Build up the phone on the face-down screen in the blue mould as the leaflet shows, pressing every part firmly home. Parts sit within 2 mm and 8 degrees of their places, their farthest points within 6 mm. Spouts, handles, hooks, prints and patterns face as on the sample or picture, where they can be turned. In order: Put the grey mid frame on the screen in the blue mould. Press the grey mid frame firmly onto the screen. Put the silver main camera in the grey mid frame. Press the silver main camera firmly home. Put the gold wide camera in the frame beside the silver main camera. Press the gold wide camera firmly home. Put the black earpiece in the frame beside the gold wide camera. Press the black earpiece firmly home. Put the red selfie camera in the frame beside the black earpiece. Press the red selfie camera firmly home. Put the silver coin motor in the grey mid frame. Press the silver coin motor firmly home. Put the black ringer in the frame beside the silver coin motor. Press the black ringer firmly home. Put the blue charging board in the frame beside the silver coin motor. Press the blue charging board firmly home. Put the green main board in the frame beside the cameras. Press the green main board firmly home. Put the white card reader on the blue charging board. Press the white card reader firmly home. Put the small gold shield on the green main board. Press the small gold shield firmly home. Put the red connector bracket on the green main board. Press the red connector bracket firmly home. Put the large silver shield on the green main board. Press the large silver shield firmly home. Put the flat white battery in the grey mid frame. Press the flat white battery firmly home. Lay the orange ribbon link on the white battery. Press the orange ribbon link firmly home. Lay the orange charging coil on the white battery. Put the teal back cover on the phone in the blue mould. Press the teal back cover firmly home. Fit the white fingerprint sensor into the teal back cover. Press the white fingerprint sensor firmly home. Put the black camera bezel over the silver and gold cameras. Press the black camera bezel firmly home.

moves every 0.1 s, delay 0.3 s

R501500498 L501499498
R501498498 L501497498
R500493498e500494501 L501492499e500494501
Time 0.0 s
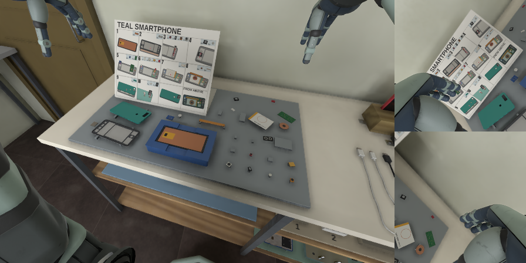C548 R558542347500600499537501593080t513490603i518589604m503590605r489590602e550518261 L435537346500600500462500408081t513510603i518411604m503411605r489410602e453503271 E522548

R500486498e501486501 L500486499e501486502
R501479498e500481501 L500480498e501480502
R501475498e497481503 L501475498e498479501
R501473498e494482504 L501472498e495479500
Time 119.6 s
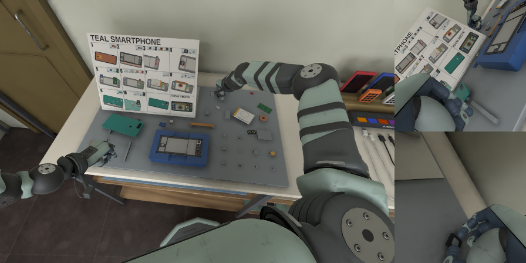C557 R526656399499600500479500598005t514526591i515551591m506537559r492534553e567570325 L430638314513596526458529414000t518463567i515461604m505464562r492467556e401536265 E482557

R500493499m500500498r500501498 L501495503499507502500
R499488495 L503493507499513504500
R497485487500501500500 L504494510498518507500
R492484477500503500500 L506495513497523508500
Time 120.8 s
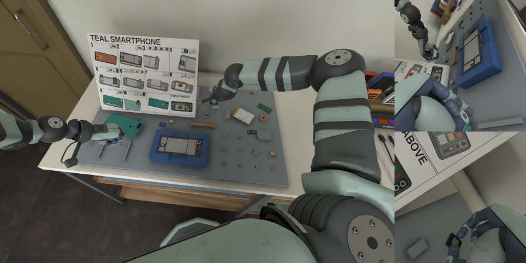C557 R517645378499600501488499599005t515526591i515551591m506537555r492535549e570560322 L434635325506599512410510458000t518463567i515461604m505464562r492467556e416535276 E482557

R465497456500508500500t500505498i500496499m500501499r500501499e443488500 L504503508497515502500
R464498457500508500500e435481493 L502503504498509501500
R463498459499507500500e431479484
R462499461499507500500e431480476
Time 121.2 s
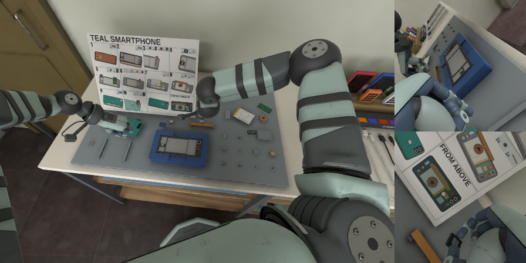C557 R502643356500600500499500600005t515526591i515551591m506537555r492535549e555556324 L437636332502600502400502501000t518463567i515461604m505464562r492467556e419545283 E482557

R461501462500507500500e433486470
R462502466500506500500e445497472 L501499499
R464504470499505500500
R470505477499504501500
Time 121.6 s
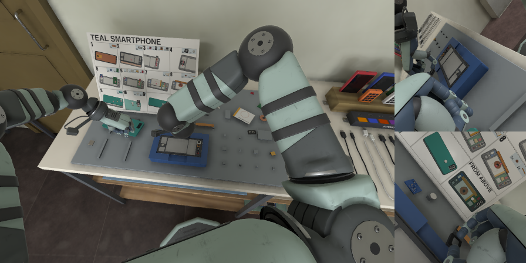C557 R489642341500600500508500600006t514526590i515551592m506538554r492536548e527547318 L438637333501600500400501509000t518463567i515461604m505464562r492467556e419549284 E482557

R479506484500503501500
R488505490
R495503495
R500500499
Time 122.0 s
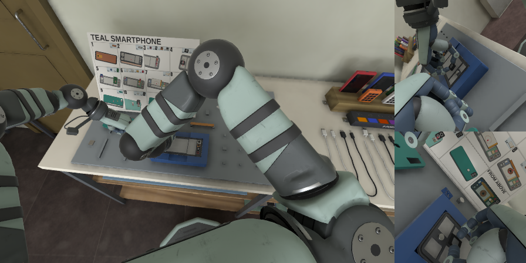C557 R471644327500600500517500598006t514526590i515551592m506538554r492536548e507548308 L438636334501600501400501508000t518463567i515461604m505464562r492467556e420549285 E482557

hold
hold
hold
hold
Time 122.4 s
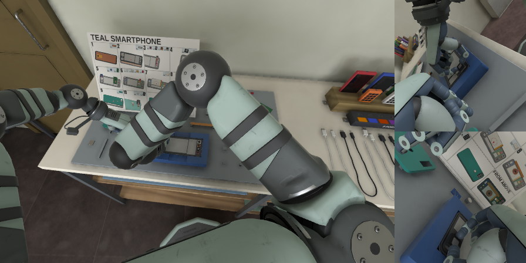C557 R467646324500600500519500598006t514526590i515551592m506538554r492536548e503550306 L438637334501600501400501508000t518463567i515461604m505464562r492467556e420549285 E482557

R502499500
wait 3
R503501499502502500500
R504501498503504500500
hold
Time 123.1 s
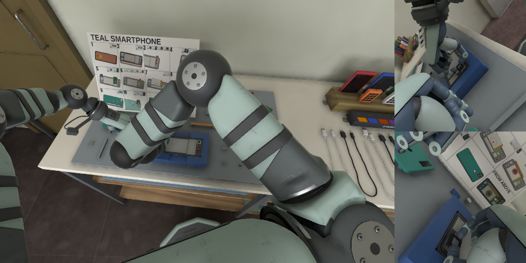C557 R468646324500600500518500598006t514526590i515551592m506538554r492536548e504550306 L438637334501600501400501508000t518463567i515461604m505464562r492467556e419549285 E482557

R501500498501501500500
R501501499
R502503499
R502503499
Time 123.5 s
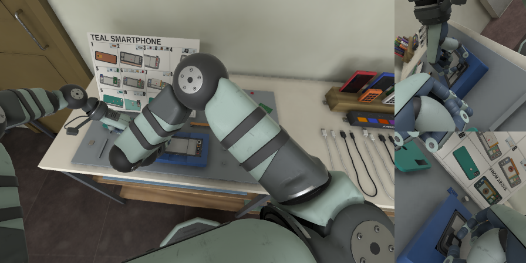C557 R468646324500600503522498598006t514526590i515551592m506538554r492536548e502551305 L438637334501600501400501508000t518463567i515461604m505464562r492467556e420549285 E482557

R501502499
hold
hold
Rt501503498i501497498
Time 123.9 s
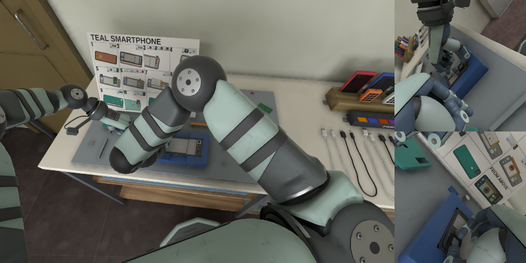C557 R468647324500600503522497597006t514526590i515551592m506538554r492536548e502552305 L438637334501600501400501508000t518463567i515461604m505464562r492467556e419549285 E482557

Rt500501500i500499500
Rt500499500i500501500
hold
Rt500498500i500502500
hold
Rt500500501
Rt500501500
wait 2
R501496500500499500500
R501492501500497500500i499501500
R501490505500492500500m500499503r500499503
R500490511500486500500t500498500i500502500m500500505r500499504
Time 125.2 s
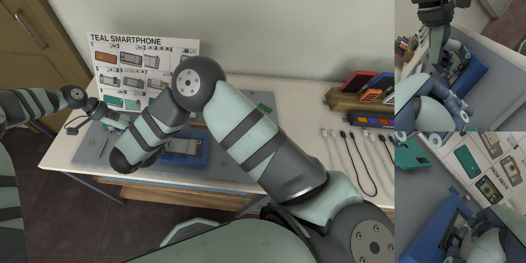C557 R468647324500600503522497598007t514525590i515553592m506538554r492536548e502552305 L438637334501600501400501508000t518463567i515461604m505464562r492467556e419549285 E482557

R500492518500480499500t500495500i500505499m500500505r500498505
R499495523500475499500t499493500i499506499m500500505r500499504
R498498525500471500500
R498499525500469500500t500497500m500499502r500500502
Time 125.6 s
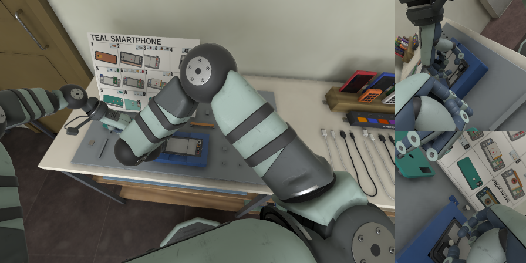C557 R468643328500600503506497600009t514524590i514555592m506537558r492535551e505548307 L438636334501600501400501508000t518463567i515461604m505464562r492467556e420549285 E482557

R499500523500469499500
R498502523500468499500e539504519
R498504522499468500500m500500501
R498505523499468500500 L502499499
